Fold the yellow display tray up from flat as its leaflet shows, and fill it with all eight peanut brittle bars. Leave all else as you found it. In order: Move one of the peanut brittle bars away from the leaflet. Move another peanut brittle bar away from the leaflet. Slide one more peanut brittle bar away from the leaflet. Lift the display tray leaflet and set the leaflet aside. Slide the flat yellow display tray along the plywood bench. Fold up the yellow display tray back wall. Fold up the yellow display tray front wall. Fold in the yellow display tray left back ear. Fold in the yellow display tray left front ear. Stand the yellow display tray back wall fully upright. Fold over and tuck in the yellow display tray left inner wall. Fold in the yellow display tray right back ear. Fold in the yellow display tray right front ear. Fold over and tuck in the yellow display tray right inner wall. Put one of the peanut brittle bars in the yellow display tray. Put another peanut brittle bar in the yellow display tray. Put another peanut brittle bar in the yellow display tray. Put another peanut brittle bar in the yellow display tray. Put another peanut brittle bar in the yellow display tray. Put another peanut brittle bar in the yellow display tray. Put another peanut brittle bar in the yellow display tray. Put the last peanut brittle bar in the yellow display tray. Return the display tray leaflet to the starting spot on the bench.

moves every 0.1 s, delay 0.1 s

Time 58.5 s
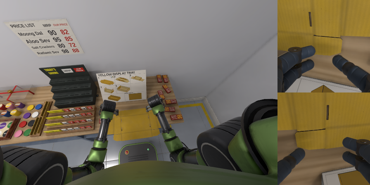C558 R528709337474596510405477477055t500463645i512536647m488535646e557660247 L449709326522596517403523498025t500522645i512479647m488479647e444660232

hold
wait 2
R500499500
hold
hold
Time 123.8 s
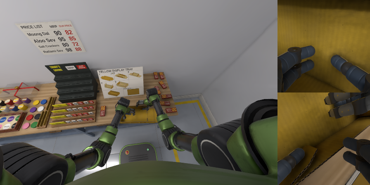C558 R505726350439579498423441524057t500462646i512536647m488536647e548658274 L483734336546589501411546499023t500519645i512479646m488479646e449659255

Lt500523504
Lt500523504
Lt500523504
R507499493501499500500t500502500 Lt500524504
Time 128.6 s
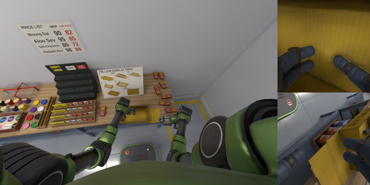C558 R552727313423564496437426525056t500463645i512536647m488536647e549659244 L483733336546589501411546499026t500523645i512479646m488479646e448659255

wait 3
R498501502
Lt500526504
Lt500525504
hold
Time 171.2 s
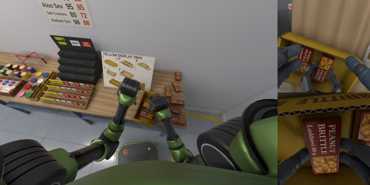C558 R522688335475597508466499406040t500472645i512529646m488529647e561658237 L493654336500600500508500600063t500541645i512460647m488460646e458656263

R494506484
R493502480
R492501478
R492500479
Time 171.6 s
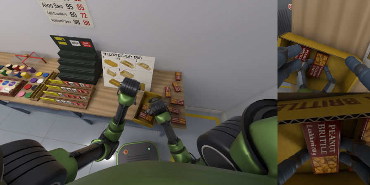C558 R520690330475597508466500406040t500472645i512529646m488529647e564657233 L493654336500600500508500600063t500541645i512460647m488460646e458656263

R494500485
hold
R499500496
hold
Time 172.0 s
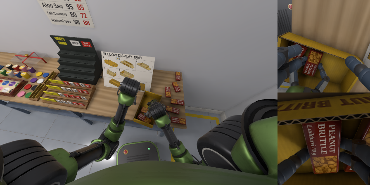C558 R519690325475597508466500406040t500472645i512529646m488529647e567656231 L493654336500600500508500600063t500541645i512460647m488460646e458656263

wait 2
Rt500506499i500494499m500494499
R499498499t500501500i500500501m500499500
R499484499t500499500i500502500m500502500
R499466499t500498500i500503500m500503500
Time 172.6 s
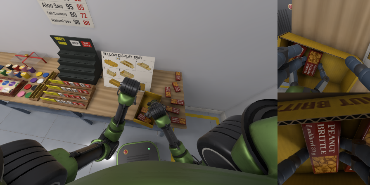C558 R519690325475597508466499406042t500471645i512530647m488529647e567656230 L493654336500600500508500600063t500541645i512460647m488460646e458656263

R500449501t500497500i500504500m500504500
R504442504500502500500t500492500i500507500m500507500
R516448518500508499500t500488500i500510500m500510500
R529459533500515499500
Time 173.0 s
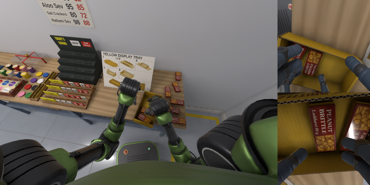C558 R519674326475597509465500406053t500465645i512536647m488535647e564658235 L493654336500600500508500600063t500541645i512460647m488460646e458656263

R541473548499521498500
R549484556499525498500
R553490560499527498500
R554494561499528498500
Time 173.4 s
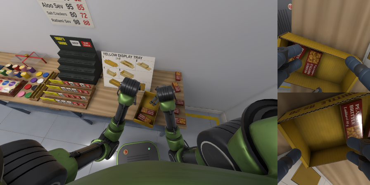C558 R533665342479597513444499417067t500457645i512542647m488541647e556660250 L493654336500600500508500600063t500541645i512460647m488460646e459656263

R554495562499529498500
R554497563499529498500
R555498563499528498500
R555500563499528498500
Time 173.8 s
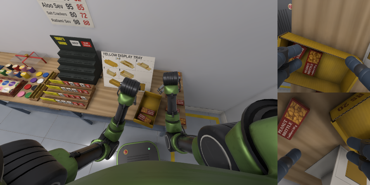C558 R551664363485597517420499440067t500457645i512542647m488541647e552659269 L493654335500600500508500600063t500541645i512460647m488460646e458656263

R554501563499528498500
R554502563499528498500
R554504563499528498500
R554505563499528498500
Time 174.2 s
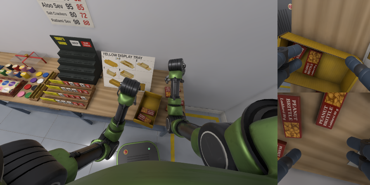C558 R569665384492598518405499468067t500457645i512542647m488541647e554653290 L493654335500600500508500600063t500541645i512460647m488460646e458656262

R554506563499529499500
R553508562499528499500
R548514557499526499500
R541523549500522499500
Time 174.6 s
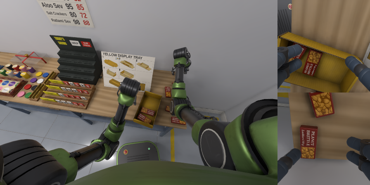C558 R587667405499598517400499499067t500457645i512542647m488541647e560640311 L493654335500600500508500600063t500541645i512460647m488460646e458656262

R527533532500515499500
R513539516
R503531505
hold
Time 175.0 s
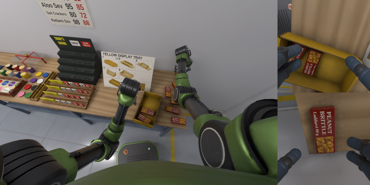C558 R596678416502599516401500516067t500457645i512542647m488541647e564628323 L493654335500600500508500600063t500541645i512460647m488460646e458656262

hold
hold
hold
hold
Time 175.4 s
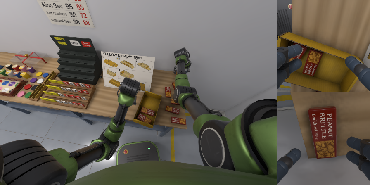C558 R596680416503599517401500516067t500457645i512542647m488541647e564627324 L493654335500600500508500600063t500541645i512460647m488460646e458656262

hold
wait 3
R498513499t500505500i500495500m500495500
R497526499
R497531499t500505500i500495500m500495500
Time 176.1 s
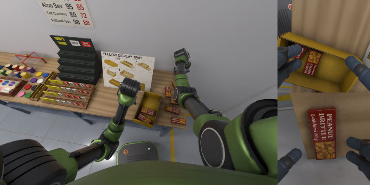C558 R596683416503599517401500516063t500459645i512540647m488539647e564628324 L493654335500600500508500600063t500541645i512460647m488460646e458656262

R498526498t500505500i500495500m500495500
R499515498501500499500t500505500i500495500m500495500
R499507498t500505500i500495500m500495500
Rt500505500i500495500m500495500
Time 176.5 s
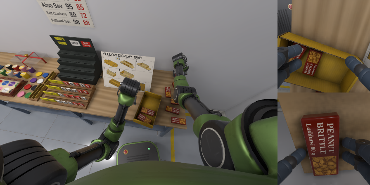C558 R595691416503598517401500516052t500465645i512534647m488534647e564627324 L493654335500600500508500600063t500541645i512460647m488460646e458656262

Rt500505500i500495500m500495500
R500501499t500505500i500495500m500494500
Rt500505500i500495500m500494500
Rt500499500i500495500m500499500
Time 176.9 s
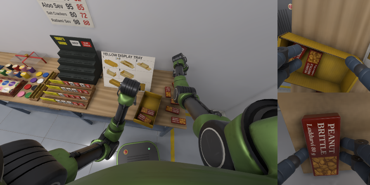C558 R595691416503598518401500516044t500470645i512533647m488529647e564628324 L493654335500600500508500600063t500541645i512460647m488460646e458656262

Rt500499500i500495500
Ri500495500
R500498498i500495500
R500485498i500495500
R500469498t500502499i500499499m500498499
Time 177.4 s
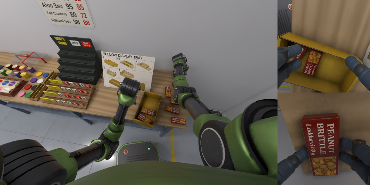C558 R595691416503598517401500516043t500469646i512529647m488529647e564627324 L493654335500600500508500600063t500541645i512460647m488460646e458656262

R500452498t500507499i500497499m500494499
R497444496500498500500t500512497i500493498m500491498
R489444488500494500500t500514496i500490497m500489497
R479450478500489500500
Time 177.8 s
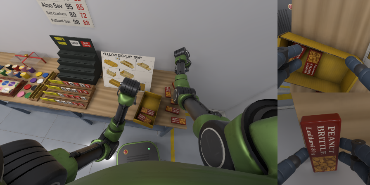C558 R595676416503598518401500515041t500471645i512529647m488528647e564628323 L493654335500600500508500600063t500541645i512460647m488460646e458656262

R466464464500482500500t500513497i500489498m500488497
R456477453500476500500
R449486446499472500500
R447490443499471500500
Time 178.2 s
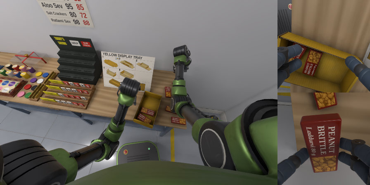C558 R584665404499598518400500494040t500471645i512528647m488528647e560638314 L493654335500600500508500600063t500541645i512460647m488460646e458656262

R446493443499471500500
R446496443500470500500
R446499443500470500500
R446501443500470500500
